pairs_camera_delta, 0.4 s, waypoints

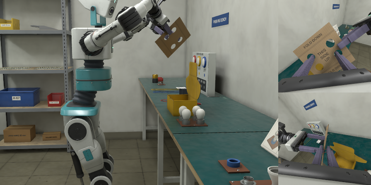R 166 -349 1711, 46 38 80, 54 59 -59, 19. L 196 -325 1783, 54 59 -59, -74 1 -67, 91. Base. Camera 393, 0 -99 -15

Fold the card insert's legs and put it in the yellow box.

R: position x=+0 y=+0 z=+0 rotation rx=+0.0 ry=+0.0 rz=+0.1 grip=-19 | L: position x=+0 y=+0 z=+0 grip=+15 | base forward=+0 left=+0 turn_left=+0.0
